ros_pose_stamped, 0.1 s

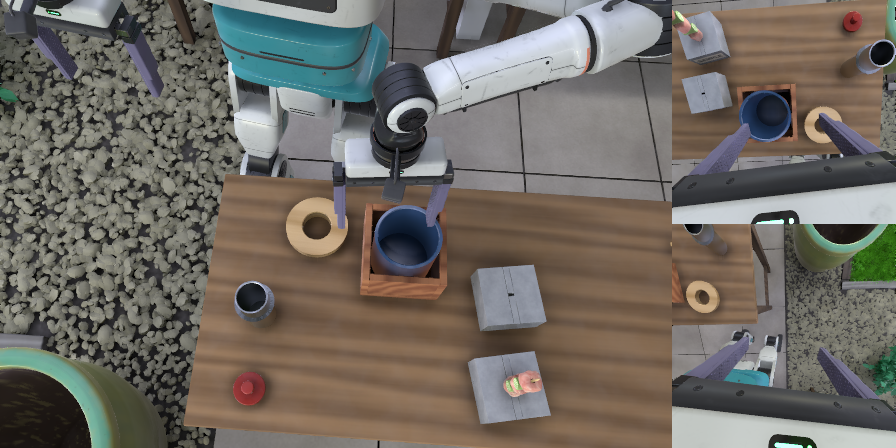R 320 -200 1136, 0 0 -100, 0 -100 0, 128. L 398 242 1024, 14 4 -99, 26 -97 0, 128. Base. Camera 720 239 1770, -36 -9 -93, -23 97 0
right_pose: {position: {x: 0.3196, y: -0.2001, z: 1.1358}, orientation: {x: 1.000, y: 0.000, z: 0.000, w: 0.000}}
right_gripper: {position: 0.1280}
left_pose: {position: {x: 0.3984, y: 0.2423, z: 1.0243}, orientation: {x: -0.989, y: -0.129, z: -0.075, w: 0.011}}
left_gripper: {position: 0.1276}
base: {forward: 0.0000, left: 0.0000, turn_left: 0.000}

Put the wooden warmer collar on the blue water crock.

left_pose: {position: {x: 0.3944, y: 0.2164, z: 1.0203}, orientation: {x: -0.976, y: -0.206, z: -0.074, w: 0.017}}
